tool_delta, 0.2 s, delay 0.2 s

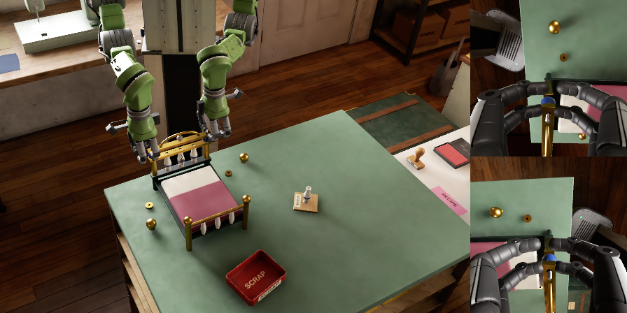R -222 969 1018, 0 100 0, -46 0 89, 8, tips 18 -17 128, 18 8 127, -18 15 130, -18 -14 130. L -31 969 1117, 0 100 0, 46 0 -89, 8, tips 18 17 129, 18 -7 127, -18 -15 130, -18 15 130. Base. Camera 1117, 2 69 73, 100 -3 0

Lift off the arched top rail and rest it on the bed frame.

R500500486500500500499i500500499m500493496r500508496 L500500486500500500499t500500500i500500500m500507496r500493496 B500500500
